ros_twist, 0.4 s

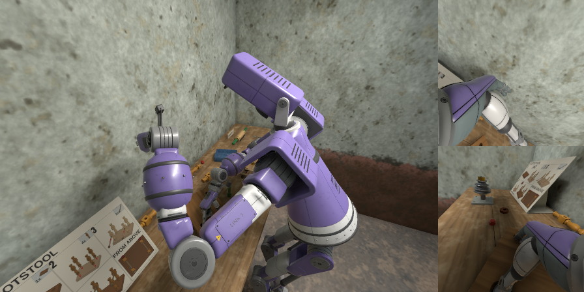R 331 107 785, -36 21 -91, 50 87 1, 72, tips 15 -14 123, 15 104 124, 6 44 74, -10 40 66. L 476 200 1268, 31 -89 -34, -88 -40 26, 96, tips 15 12 123, 23 -106 124, 6 -106 125, -10 -40 66. Base. Camera -20 666 1583, 41 -76 -50, -89 -45 -4

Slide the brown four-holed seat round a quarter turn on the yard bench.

right_twist: {linear: {x: -0.042, y: -0.072, z: 0.000}, angular: {x: -0.01, y: -0.01, z: 0.66}}
right_gripper: {position: 0.072}
right_thumb: {thumb_x: -0.001, thumb_y: 0.003, thumb_z: 0.000}
right_index: {index_x: 0.000, index_y: 0.005, index_z: -0.002}
right_middle: {middle_x: 0.000, middle_y: 0.000, middle_z: 0.000}
right_ring: {ring_x: 0.000, ring_y: 0.000, ring_z: 0.000}
left_twist: {linear: {x: 0.000, y: 0.000, z: 0.000}, angular: {x: 0.00, y: 0.00, z: 0.00}}
left_gripper: {position: 0.096}
left_thumb: {thumb_x: 0.000, thumb_y: 0.000, thumb_z: 0.000}
left_index: {index_x: 0.000, index_y: 0.000, index_z: 0.000}
left_middle: {middle_x: 0.000, middle_y: 0.000, middle_z: 0.000}
left_ring: {ring_x: 0.000, ring_y: 0.000, ring_z: 0.000}
cmd_vel: {linear: {x: 0.000, y: 0.000}, angular: {z: 0.000}}
